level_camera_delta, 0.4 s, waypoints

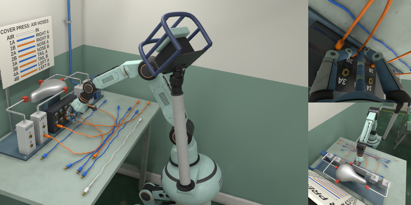R -392 858 1437, -48 88 7, -14 0 -99, 4, tips 0 -17 145, 9 2 149, -1 4 146. Base. Camera 919, 4 44 90, 100 -10 0

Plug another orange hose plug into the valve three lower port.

R488502502500499501496t500505499i483494491m508491494 B500500500
